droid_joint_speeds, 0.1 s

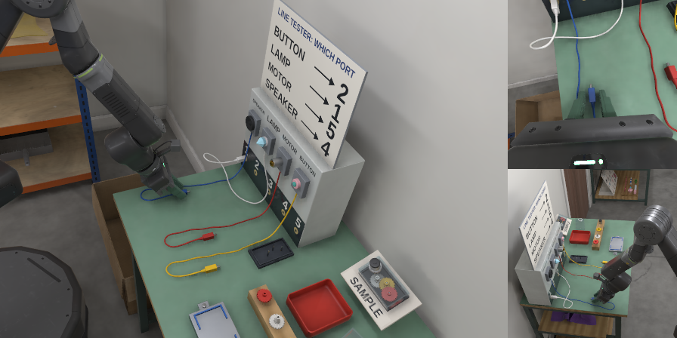R joints 55 54 91 84 8 -96, 405 -442 780, 44 -37 -82, -64 -77 0, 26. Torso joints 449. Base. Camera -249 -947 1635, 67 31 -67, 51 -85 13

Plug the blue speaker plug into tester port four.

[0.00, 0.00, 0.00, 0.00, 0.00, 0.00, 1.00, 0.000, 0.000, 0.000, 0.00]
